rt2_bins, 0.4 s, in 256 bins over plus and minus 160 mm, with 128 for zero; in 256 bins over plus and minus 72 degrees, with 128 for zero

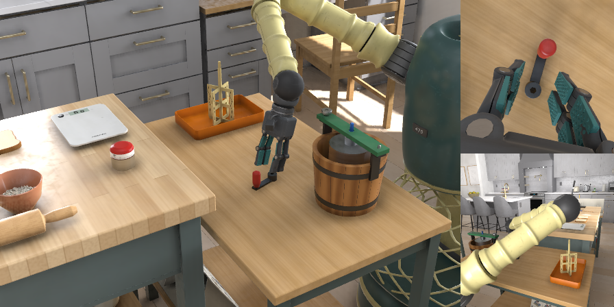R 669 -115 63, 31 8 -95, 25 -97 0, 46. Camera 1530 1201 1010, -42 -76 -50, -87 50 -2

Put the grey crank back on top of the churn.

0 128 128 104 128 128 128 150
